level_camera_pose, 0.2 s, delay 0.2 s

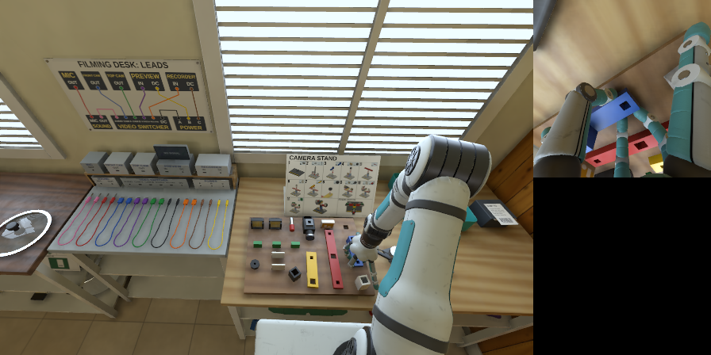R 365 909 426, 0 100 0, -100 0 -4, 36, tips 0 -26 147, 109 -36 132, 15 22 146, -15 22 146, -111 -36 131. Base. Camera 1722, 0 71 70, 100 0 0
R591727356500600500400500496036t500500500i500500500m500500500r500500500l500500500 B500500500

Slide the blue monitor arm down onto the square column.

R591726356500600500400500496019t500530480i492503507m486477484r514477485l510504508
